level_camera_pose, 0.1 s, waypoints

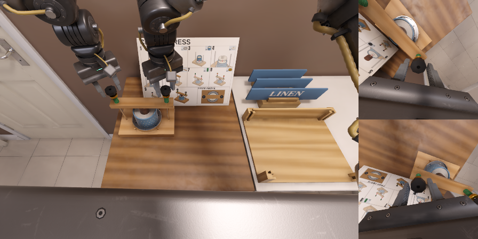R -47 407 369, 0 100 0, -84 0 -54, 45. L -237 408 368, 0 100 0, -83 0 -56, 45. Base. Camera 636, 0 85 52, 100 0 0
R488602342500600500416500446045 L441602342500600500417500444045 B500500500

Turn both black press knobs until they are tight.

R488602342500600500498500400045 L441602342500600500500500400045
